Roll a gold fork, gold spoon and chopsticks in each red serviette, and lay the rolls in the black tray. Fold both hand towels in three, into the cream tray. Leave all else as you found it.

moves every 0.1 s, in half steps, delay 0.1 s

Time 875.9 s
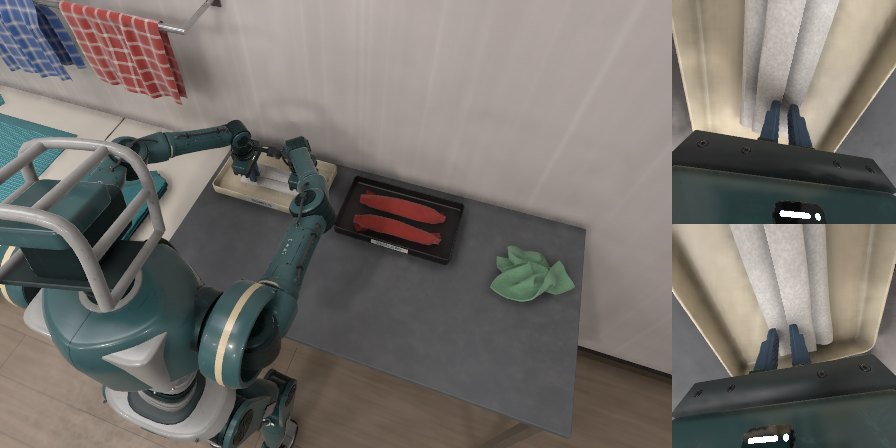C557 R464777461504599510532489594019e478698386 L423778476504599510468511406017e366696426

R502502506 L501504504
R502502506500500500506 L502502506500500500506
R501502504 L502500506500500500500
R501502504498500501507 L501500504498500501507
R501502504 L501502504
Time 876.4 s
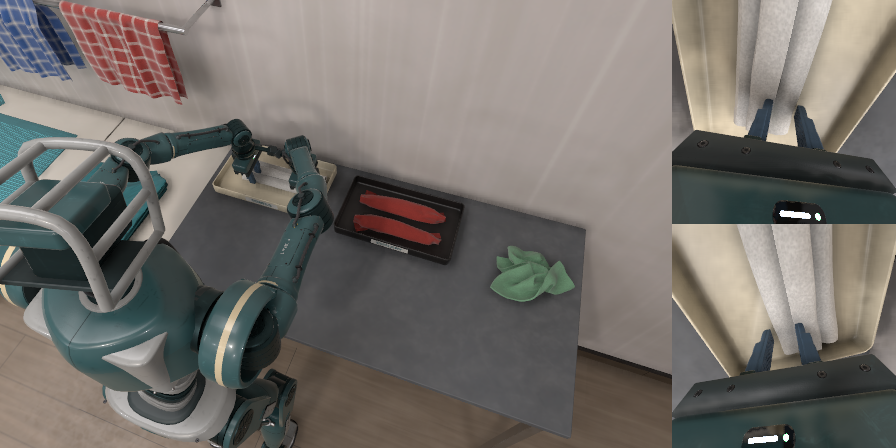C557 R465777462503600509532490594038e476699387 L423778477503600509468509406038e368697425

R501500504498500501506 L502502506500500500506
R501500504 L501500504500500500500
R501502504500500500507 L501502504498500501507
R501502504 L501502504
R501500504
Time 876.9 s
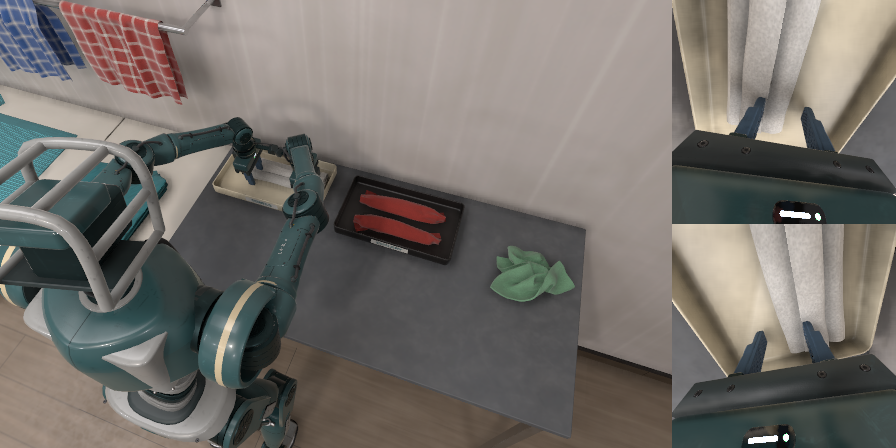C557 R465777463503600508532491594051e474700387 L423778478503600508468509406051e370698424

hold
hold
hold
R498502494 L498500494
R495502487 L496500489
R493500483 L493502483
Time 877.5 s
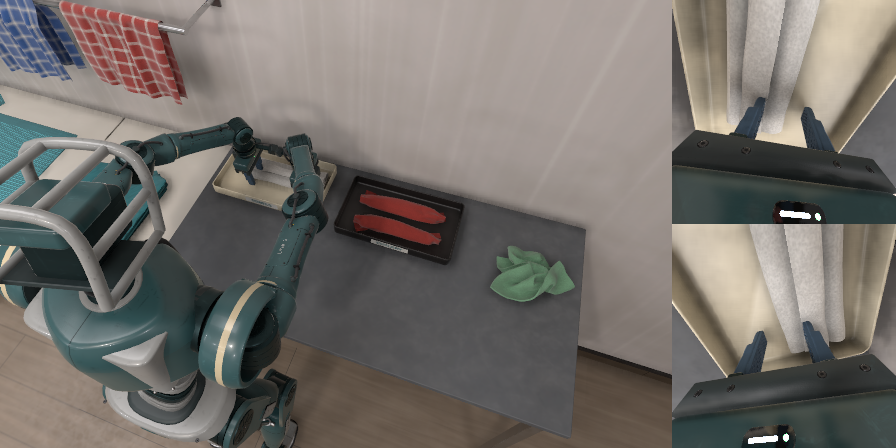C557 R465777463503600508532491594051e474700387 L423778477503600508468509406052e369698425

R492500480e526478496 L492502480
R491502478 L492502480
R494502479 L491502478e481484507
R494502479 L492502480
R495502481 L495500481
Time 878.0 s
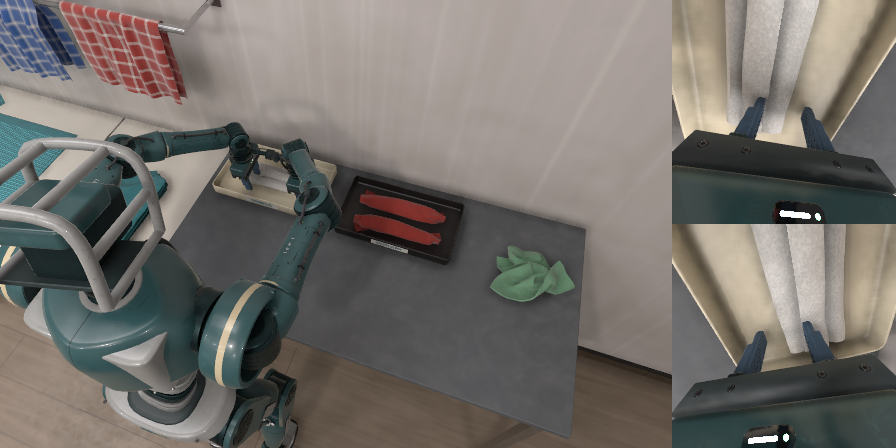C557 R463777458503600509532491594051e482695386 L421778472503600508468509406052e363695427

R495502487 L495502487
R497500493 L497500493
R499496496 L499496496
R499490498 L499490498
R500484500 L500484500
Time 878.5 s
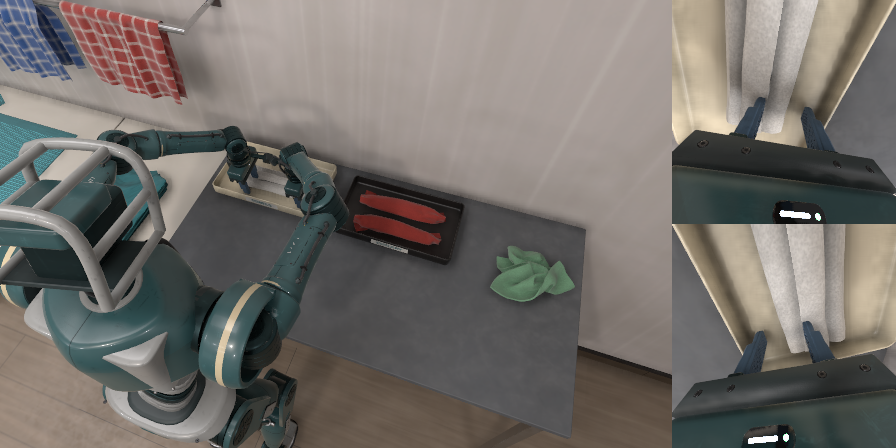C557 R462777454503600509532491594051e485693385 L420778469503600508467509406051e360693427

R500480500 L500480500
R500482500 L500482500
R501484502500500500497 L500484500500500500497
R503490503 L500490504
R508494503500500500496 L497494508500500500493
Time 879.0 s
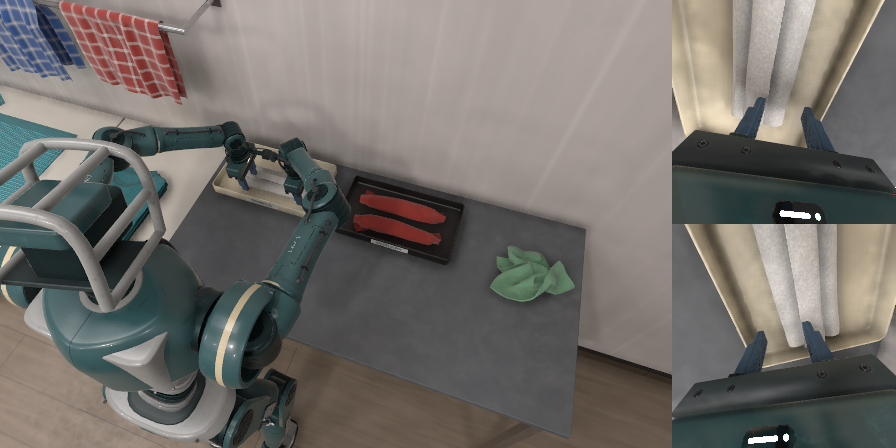C557 R462772455503600508532491594048e486690384 L420773469503600508467509406048e359690428

R516498507 L494498513
R521498511500500500494 L493498520502500499494
R524500512 L494498522
R525498514502500499493 L492498524502500499493
R527498513 L492500523
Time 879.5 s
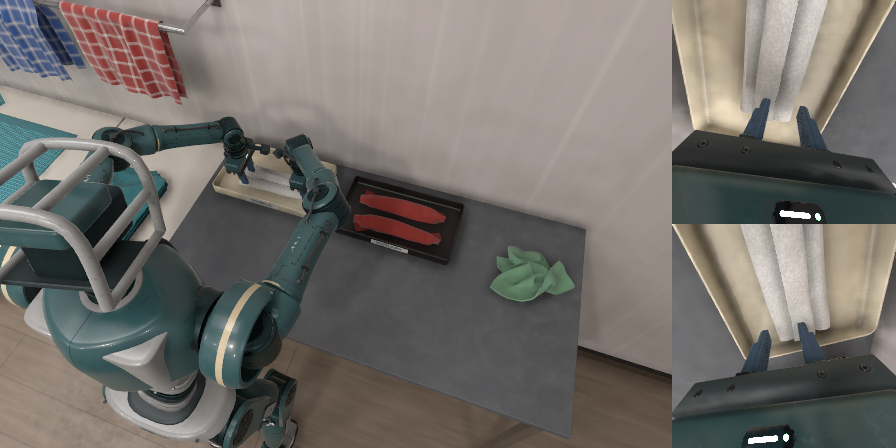C557 R467771457503600508532491594038e486691384 L419772473503600509468509406038e359691428

R527498513502500499495 L492500523500500500495
R521500511 L493498520
R514500509 L495498515502500499500
R508500503 L497500508
hold
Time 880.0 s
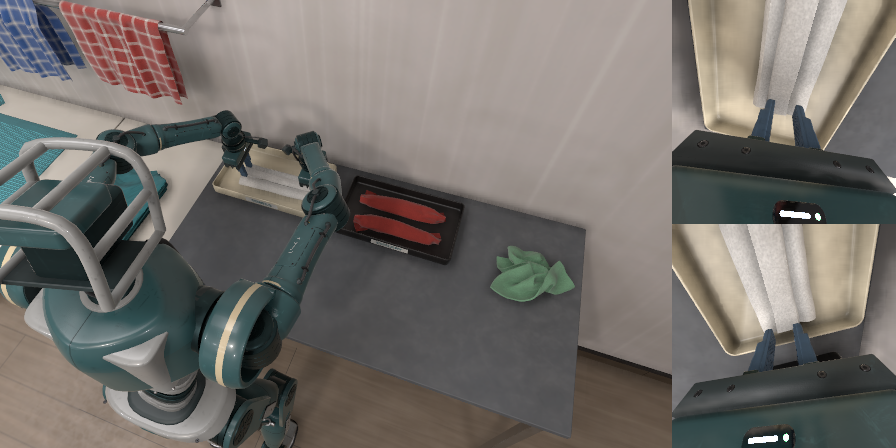C557 R473771460503599510532490594026e485693385 L417772479504599510467510406026e360692427

hold
hold
R499504498498500501500 L498506501498500501500
R497510497496500501500 L496510501496500501500
R495514498496500501500 L496514500494500502500
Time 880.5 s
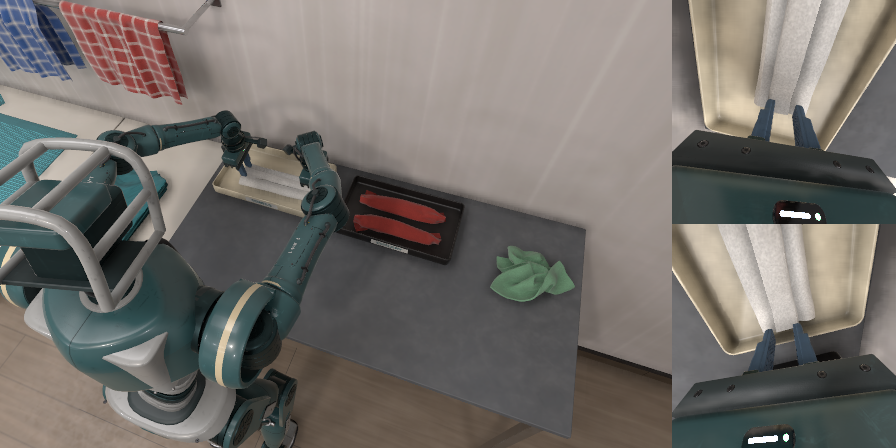C557 R473771460503600509532491594026e485693385 L416773479503600509468509406026e360693427

R497514497496500501500 L496514500
R497514497 L498514501498500501500
R499512498 L500512500
R500512500 L500512500
R501512502500500500497 L500512500
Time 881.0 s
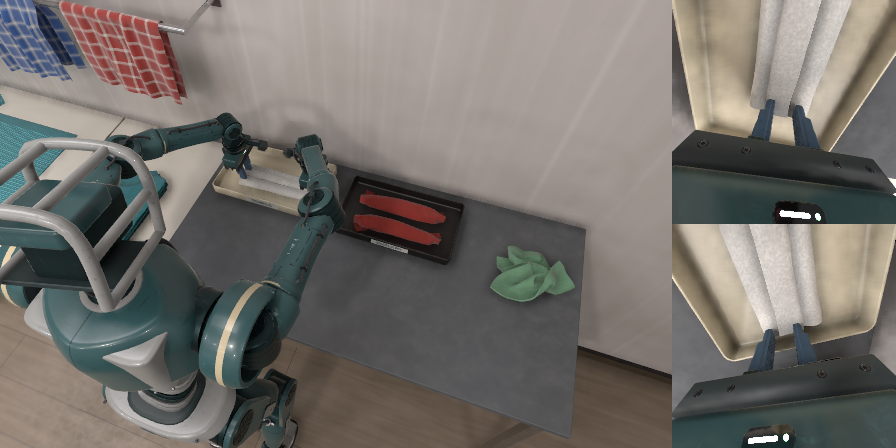C557 R472775459502600507532493594026e483696385 L415776479502600506467507406026e362696427

R500510500500500500496 L500510500500500500497
R500508500 L500508500500500500496
R502506499500500500503 L500504500500500500509
hold
R500502500
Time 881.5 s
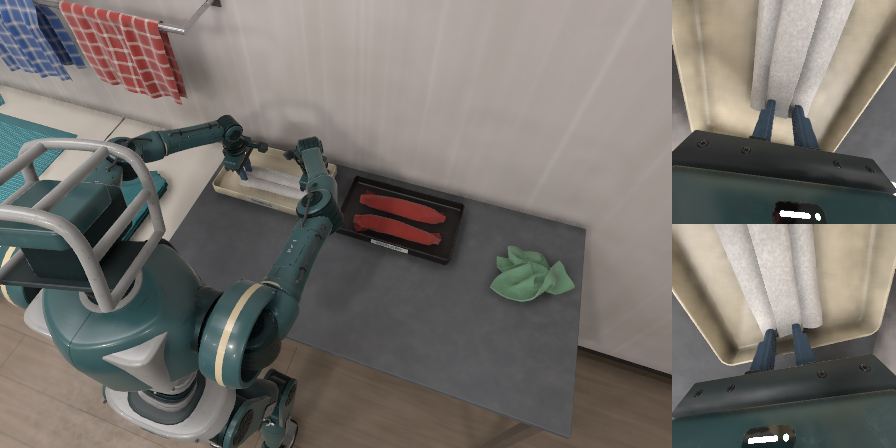C557 R472777459502600507532493594025e482698385 L415778479502600506467507406025e363697426

hold
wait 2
R501502502500500500492 L501502504500500500492
R501502504 L502502506
R502502506500500500492 L502504506500500500492
R503500507500500500492 L502502506
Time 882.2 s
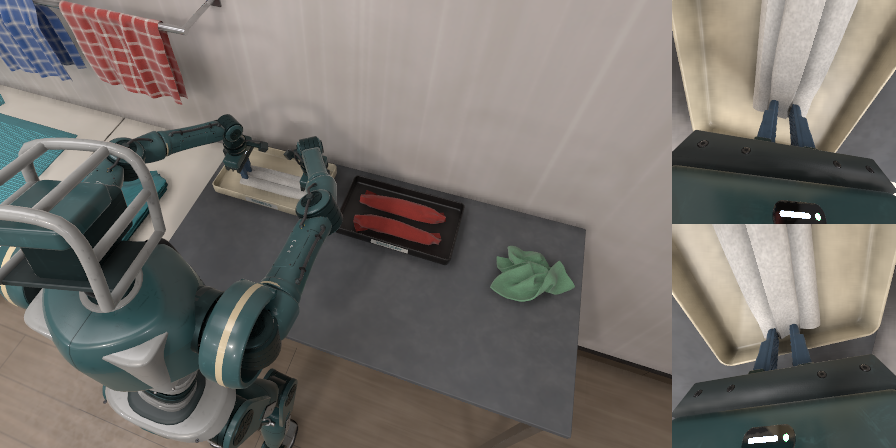C557 R472777460502600507532493594013e481698385 L416778480503600506467507406012e364698426

R501502508500500500494 L503502507500500500495
R501502508500500500497 L503504507
R502502506500500500497 L502504506500500500497
R501502504
hold
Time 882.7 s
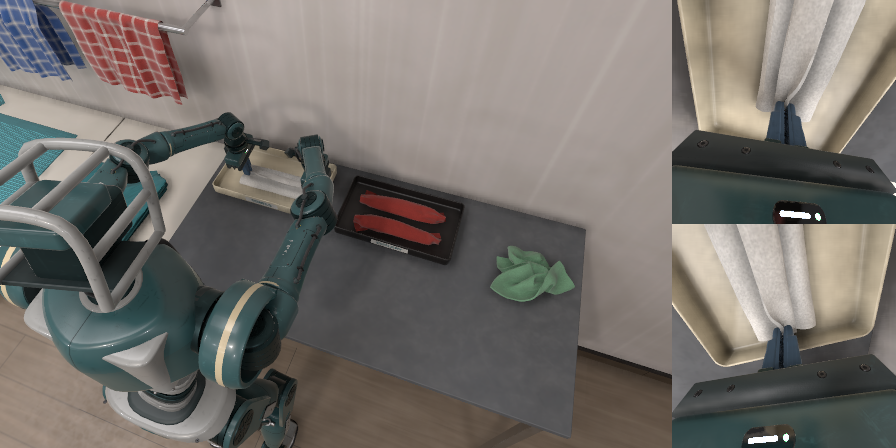C557 R473777461502600507532493594002e479700386 L416778481503600507467507406003e366699425

R501502502 L498506501
L498506501500500500497
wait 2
R500494500 L497498499
R500486500 L497490499e498486505
R499480498 L497482497
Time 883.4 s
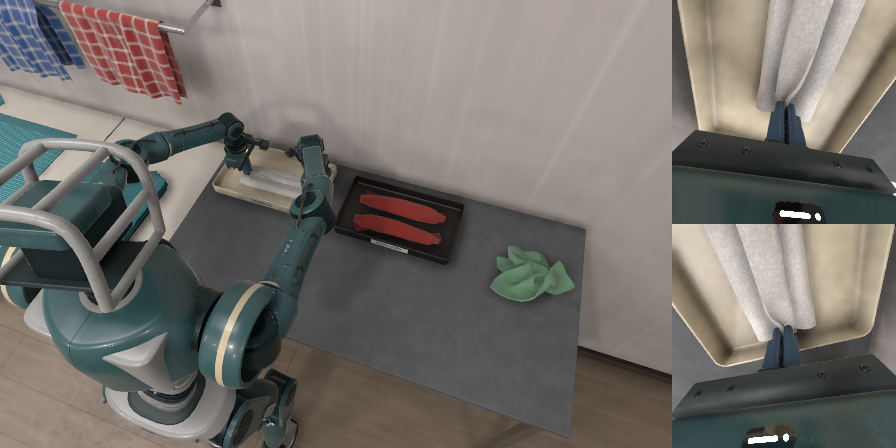C557 R473776461502600507533493594002e479699386 L416777481503600507467507406003e366698426

R497476497 L499476496
R497474497 L497474497
R497476497 L497474497
R497476499 L496474495
R499476496 L495476493
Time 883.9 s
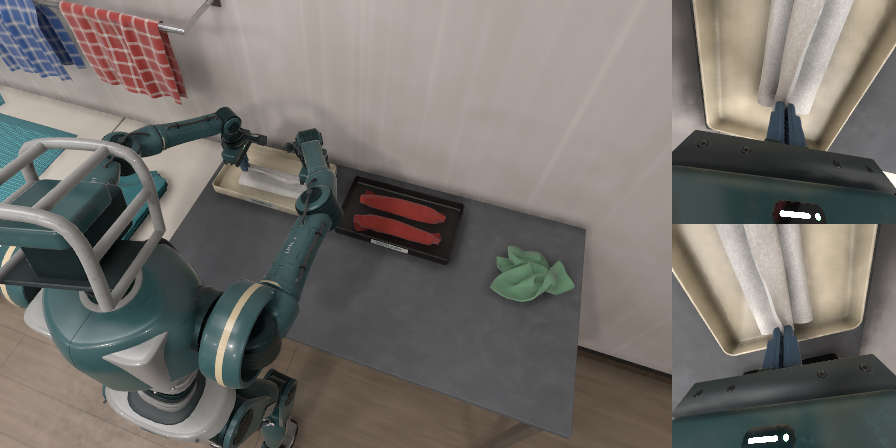C557 R472770461502600507532493594002e482694386 L416771480503600507467507406003e362693427

R498476494 L495476493
R496476491 L496476489
R494476490 L495474487
R495474487 L493474483498500501500
R492478486498500501500 L493476483e483474500
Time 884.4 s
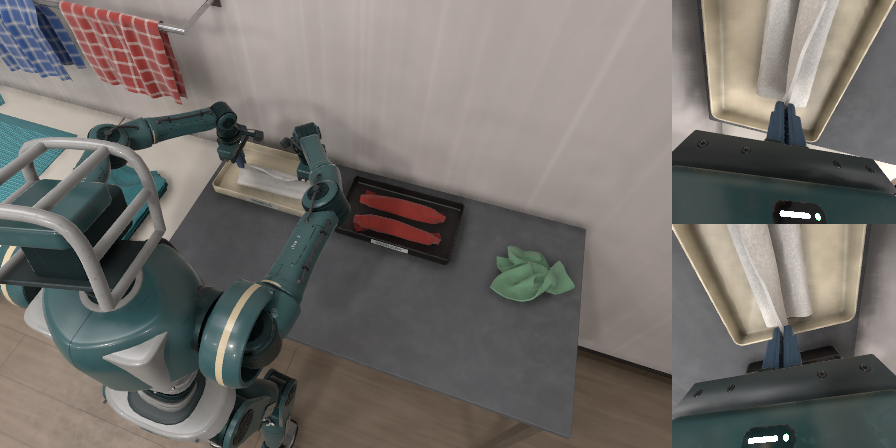C557 R471763459502600507532493594002e486689384 L414765478503600507467507406003e357688428

R495480487 L493478483
R494486490 L493484488
R496490495 L495490493
R501498502 L500498500
R503504507502500499500 L501504508502500499500
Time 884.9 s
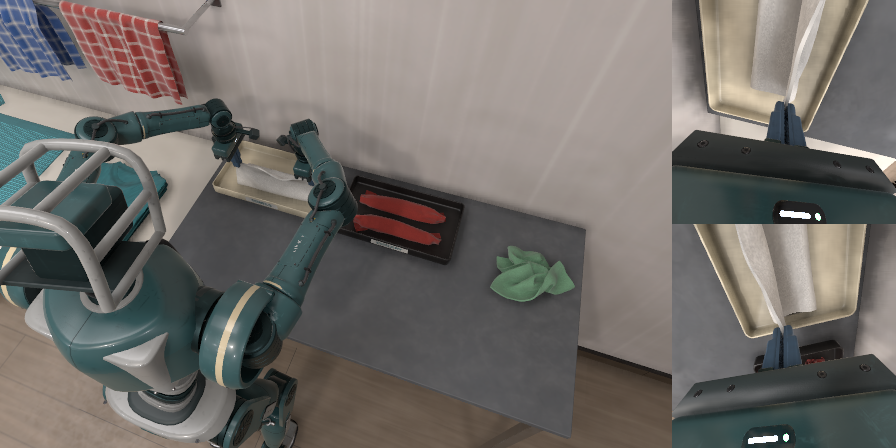C557 R470759456502600506532493594002e489685383 L413759474502600506467507406003e353683428

R503510514504500499500 L503510514504500499500
R505512517506500498500 L505512519504500499500
R506514521506500498500 L507514523504500499500
R507516523506500498500 L507516523506500498500
R506516521506500498500 L506518521
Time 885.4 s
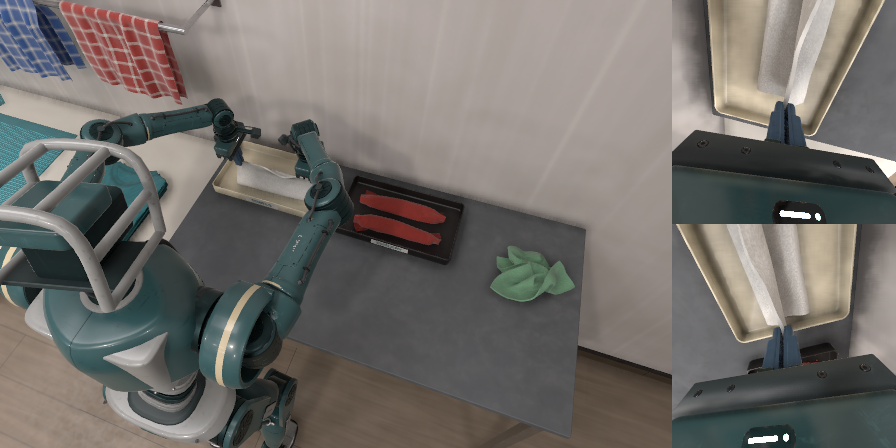C557 R471761461503599510532490594002e486688384 L414762479503600509468509406003e356686428

R505516519507500497500 L507516519504500499500
R507516517 L506518515506500498500
R505518513506500498500 L503518514
R503520512506500498500 L503520512504500500500
R503522512506500498500 L504522511506500500500
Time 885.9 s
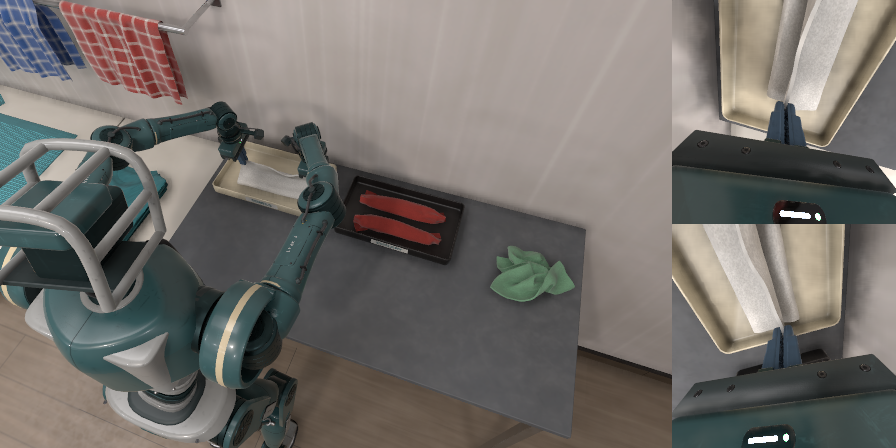C557 R472766465505599514532485593002e483692385 L415767483505599512468513406003e359690428

R504522511506500498500 L504522511506500498500
R504520511506500498500 L502522510504500499500
R502520510506500498500 L504522509504500499500
R501520508506500498500 L504520509506500498500
R503516507 L503516507
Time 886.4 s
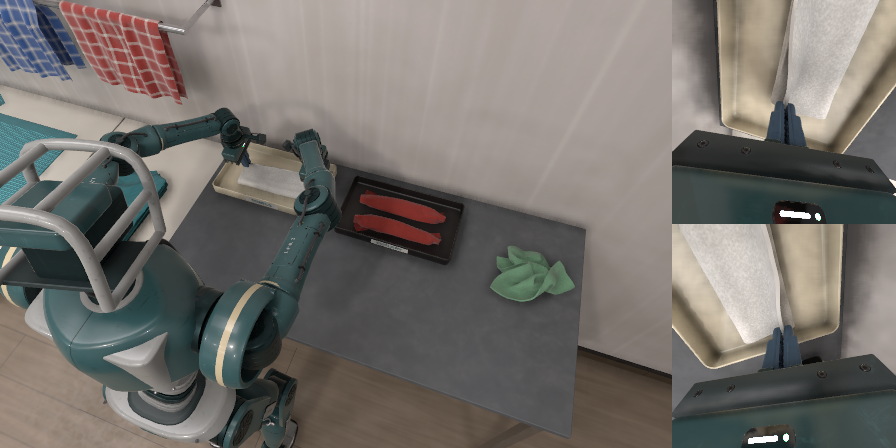C557 R473772468507598519532479592002e481696386 L416773486506598516468518407003e362695427

R502512506504500499500 L500512506
R501508504 L501506504502500499500
hold
hold
hold
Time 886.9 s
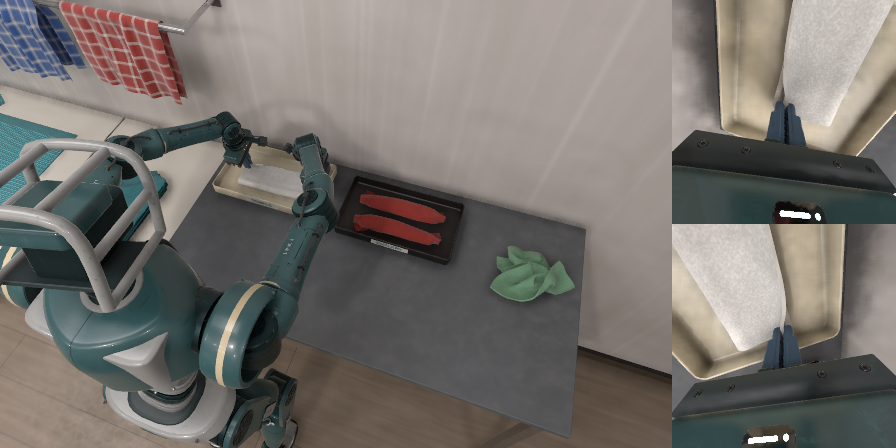C557 R474774469508597521532477592002e480698386 L416775487506598518468519407003e363696426

R501500502500500500514 L501502502500500500514
R501502504502500499500 L501502504
R501502504504500499500 L501504504502500499500
R503502507506500498500 L503502507504500499500
R505496513507500497500 L504498511506500498500
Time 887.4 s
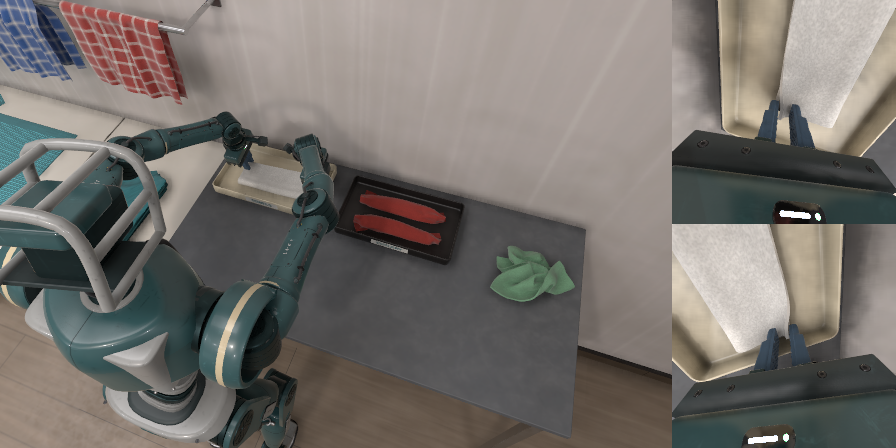C557 R474775470508597523532475592016e480698386 L417776488507598519468520407017e363697426

R507494517509500496500 L507492517507500497497e506494500
R507488517509500496500 L507488517509500496509e503486501
R504486516508500499500 L506486515507500497500
R501484508 L503486507
R497486499500500500500 L504484499
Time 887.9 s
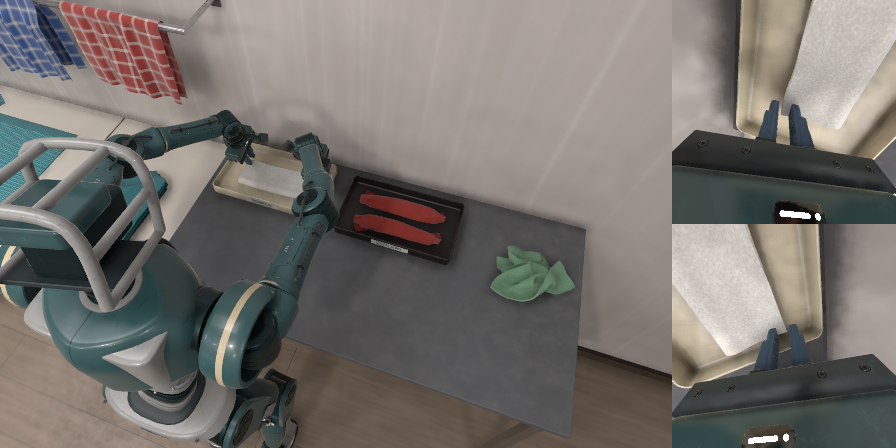C557 R475772474510595530531468589016e480696386 L418773491509596525468527409016e364695426

R493484494496500500500 L505482491
R491484493 L506482487498500501500
R488486492494500502500 L507488484496500501500
R489492489493500503500 L507492484494500502500
R487496488491500504500 L508498482493500503500
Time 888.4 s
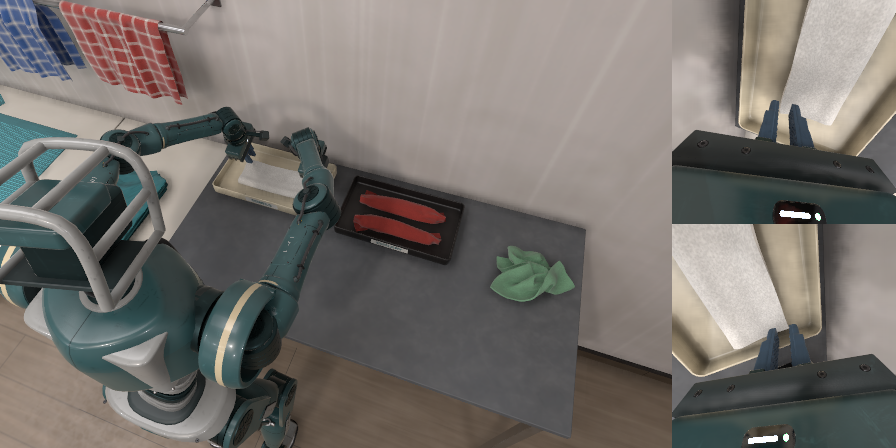C557 R473768472510596526531472591016e481694386 L420769488508597523468524408016e363692427

R483502485489500504503 L509502479491500504503
R482506481487500505500 L508506476489500504500
R481510479485500506500 L507508474487500505503
R479510480483500507500 L508510471486500503500
R479510480483500507505 L509510473486500503500
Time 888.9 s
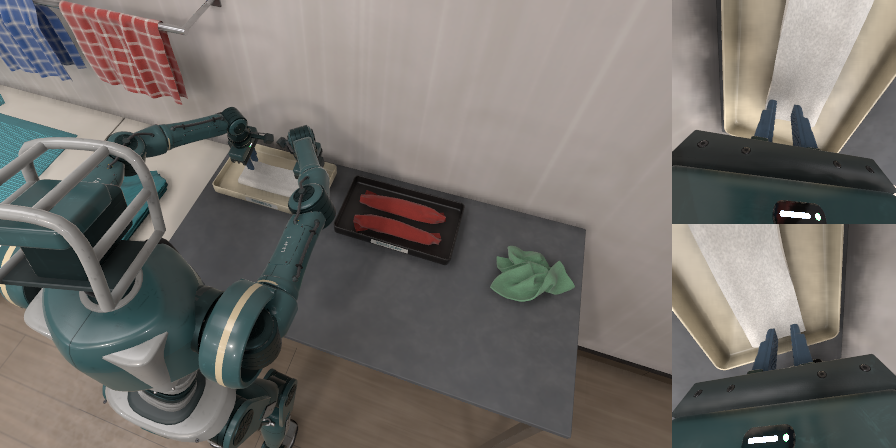C557 R468769467505599515532484593019e478695387 L422770482505599514468514406022e366693426

R483506483484500504500 L505508479487500505500
R488506485488500503500 L505506481489500504500
R493504492494500502500
L501500497498500501503
hold
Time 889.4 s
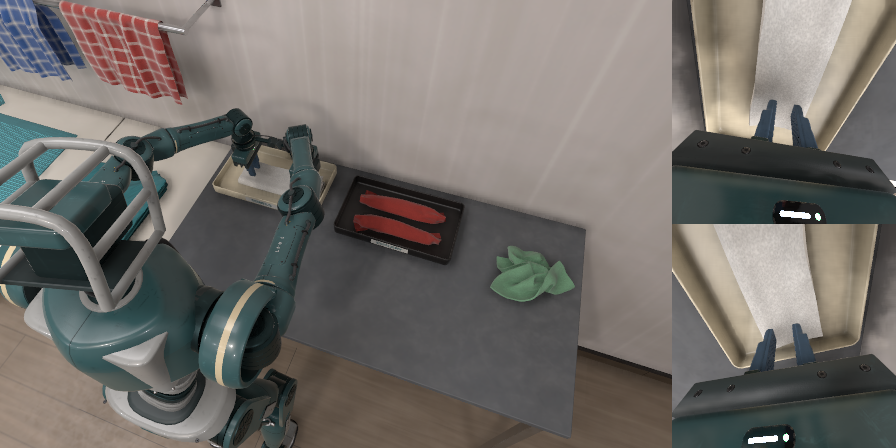C557 R465771464502600505533495594024e472698388 L423772478502600505468505406022e370695425

hold
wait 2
R500508500 L500510500
R500518500 L500518500
R500524500 L500524500
R502524499 L498524501498500501500
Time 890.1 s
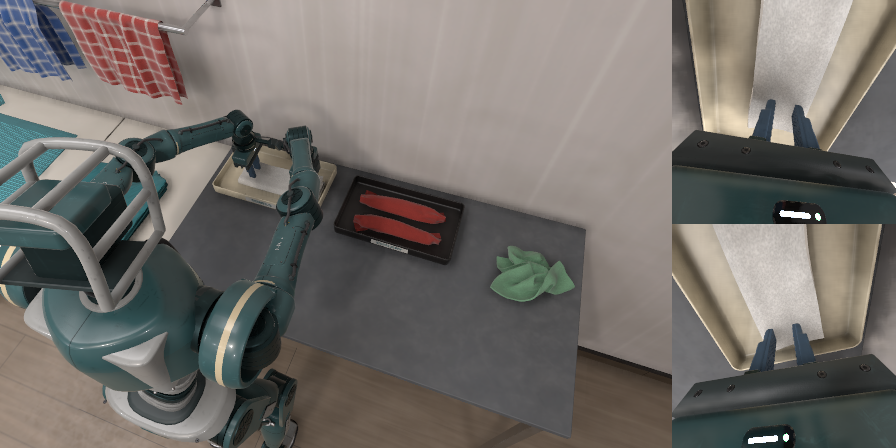C557 R465773464502600505533495594024e470700388 L423775478502600504467505406025e372698424

R500520500 L500522500
R500516500 L500516500
R499508498 L499508498498500501497
R496504495 L496504495
R494504491498500501500 L494504491
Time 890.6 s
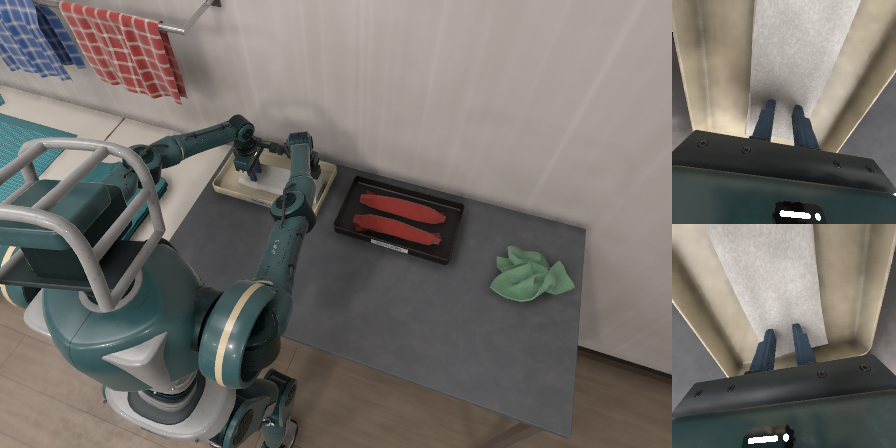C557 R465777463502600505533495594024e467703388 L423778477502600503467503406024e374701423

R490504487 L489504489498500501500
R486504482496500501500 L488504485
R486504480496500501500 L487502484498500501500
R486504480496500501500 L485504482496500501500
R486504480496500501500 L482504481496500501503e476486510
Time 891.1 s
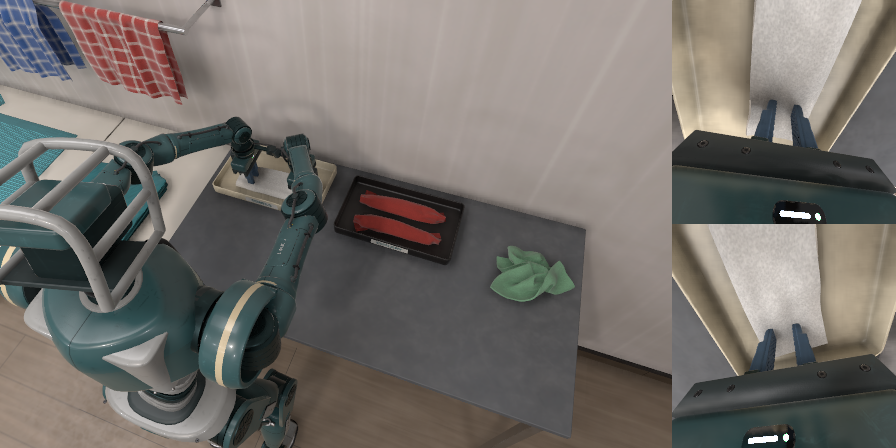C557 R462777460501600503533497594024e474700387 L421778474501600502467502406022e368698425

R486504480496500501500 L485504482
R488504479496500501500 L487504484
R489504483496500501500 L488504485
R491504488 L491504488496500501500
R494504491 L493504494
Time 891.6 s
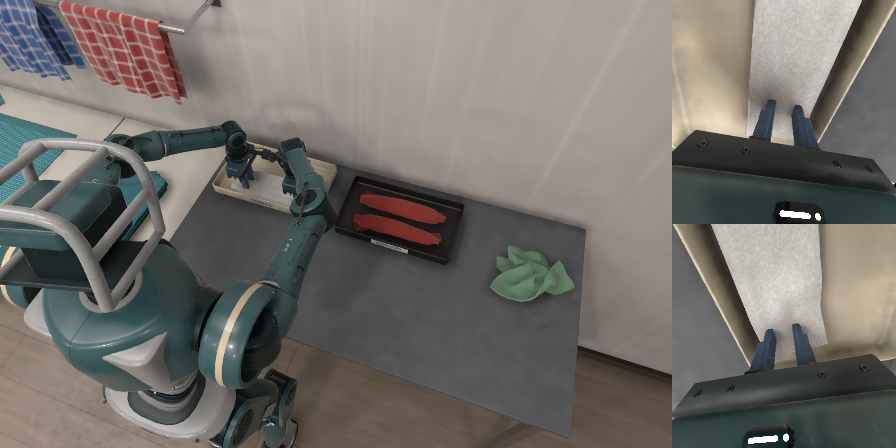C557 R459777455501600501533499595024e479698386 L418778470501600501467501406024e362695427

L497504497
hold
hold
R499490498e500488504 L499490498
R499474498 L499474498
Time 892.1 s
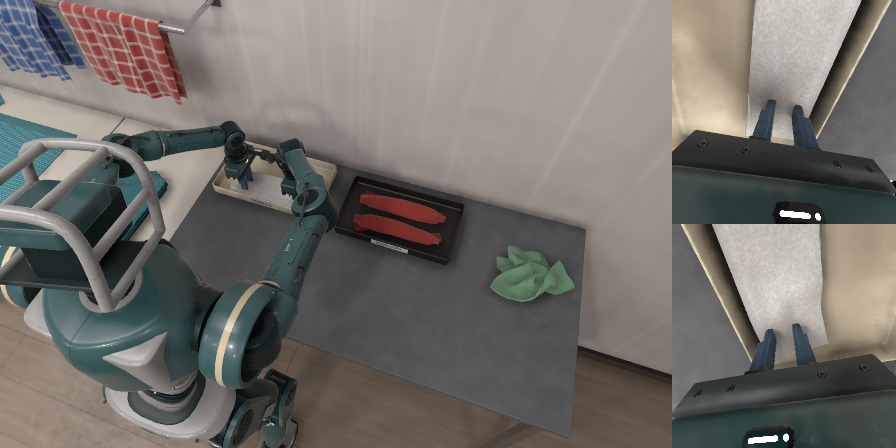C557 R458777454500600500533500595024e480697386 L417778469501600500467500406024e361695427

R500462500 L499462498500500500497
R501458502 L500458500
R500462500 L498460501
R500470500 L498470501
R500482500 L500482500
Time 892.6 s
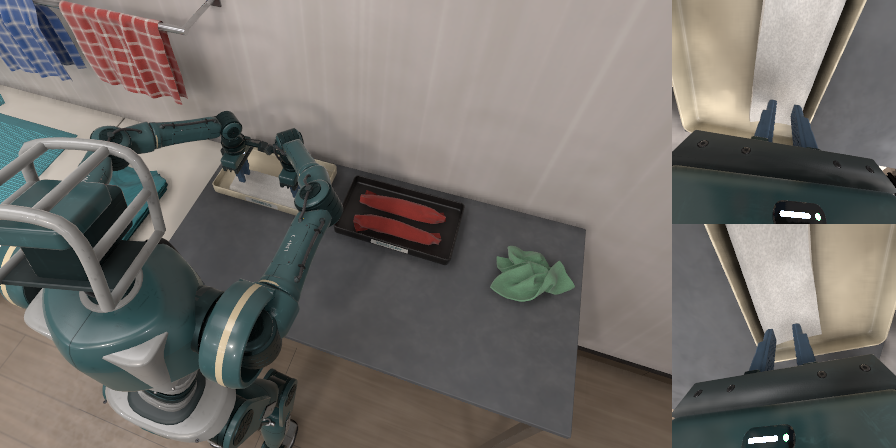C557 R458767454500600500532500595024e482691386 L417768469500600500467500406022e358690428

hold
hold
L500502500500500500503
hold
hold
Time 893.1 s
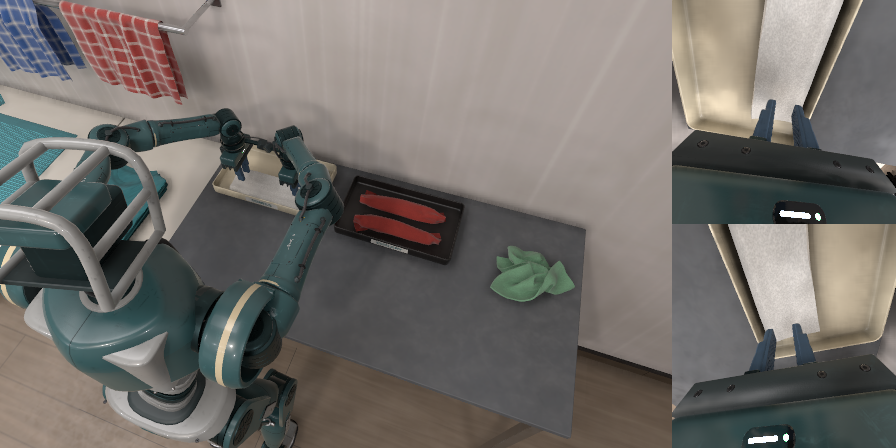C557 R458766454500600500533500595024e482689386 L417767469501600500467500406025e358689428

R516488485501500504500 L514490492
R534474467502500506500 L528480483
R548464458503500507500 L537472475
R550462452501500508500 L540472471e526474494
R551460450502500510500 L543472472
